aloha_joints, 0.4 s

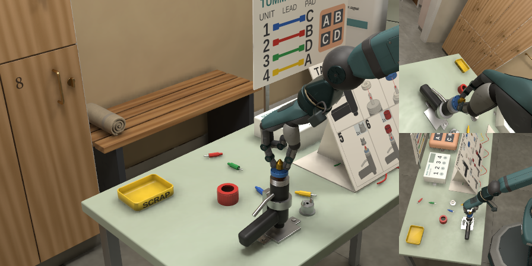R joints -20 -6 125 24 0, 473 164 162, 0 0 -100, 94 34 0, 2, tips 12 34 125, 18 58 125, 7 44 69. Torso joints 488. Camera -244 815 704, 75 -49 -44, -57 -82 -5
[-0.344, -0.098, 2.185, 0.411, 0.002, 0.02, 0.012, 0.034, 0.125, 0.018, 0.058, 0.125, 0.007, 0.044, 0.069, 0.488]

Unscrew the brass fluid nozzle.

[-0.344, -0.097, 2.185, 0.410, 0.002, 0.00, 0.009, 0.033, 0.125, 0.022, 0.059, 0.125, 0.006, 0.044, 0.069, 0.488]
